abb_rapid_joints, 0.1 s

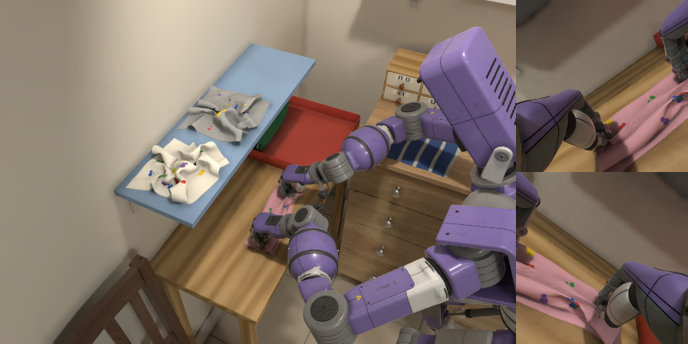R joints 96 23 -83 96 19 -72 75, 608 4 31, 21 2 -98, 97 8 21, 0, tips 16 45 122, 21 57 125, 4 54 124, -12 52 122. L joints 97 51 -85 110 21 -66 79, 589 180 32, 21 1 -98, -98 -8 -21, 0, tips 12 -45 124, 23 -46 124, 4 -55 127, -13 -47 121. Torso joints 342. Base. Camera 145 840 1168, 38 -56 -73, -85 -53 -4
T_ROB_R: MoveAbsJ [96.2,22.8,-83.0,95.7,18.7,-72.1,75.4], vmax, fine, tool0;
T_ROB_R: g_MoveTo 0.0;
T_ROB_R: Set_thumb [15.6,44.9,121.7];
T_ROB_R: Set_index [21.0,57.3,125.2];
T_ROB_R: Set_middle [3.9,53.8,124.0];
T_ROB_R: Set_ring [-12.3,51.6,121.9];
T_ROB_L: MoveAbsJ [96.6,50.8,-84.6,110.0,21.2,-65.5,79.4], vmax, fine, tool0;
T_ROB_L: g_MoveTo 0.0;
T_ROB_L: Set_thumb [11.7,-44.8,124.0];
T_ROB_L: Set_index [22.9,-46.3,124.4];
T_ROB_L: Set_middle [4.1,-54.8,127.2];
T_ROB_L: Set_ring [-12.8,-46.7,121.1];
Set_torso [342.0];
Set_base [0.0,0.0,0.0];

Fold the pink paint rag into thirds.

T_ROB_R: MoveAbsJ [96.4,22.4,-82.7,94.5,19.9,-71.6,74.5], vmax, fine, tool0;
T_ROB_R: Set_thumb [17.1,53.4,118.7];
T_ROB_R: Set_index [20.4,47.8,122.2];
T_ROB_R: Set_middle [4.1,52.0,122.6];
T_ROB_R: Set_ring [-12.4,53.0,121.9];
T_ROB_L: MoveAbsJ [96.7,50.2,-84.6,108.7,22.3,-65.1,78.6], vmax, fine, tool0;
T_ROB_L: Set_thumb [16.2,-60.3,118.1];
T_ROB_L: Set_index [19.9,-39.8,121.4];
T_ROB_L: Set_middle [4.1,-45.3,122.7];
T_ROB_L: Set_ring [-12.8,-48.7,122.1];
Set_base [0.1,0.0,0.0];
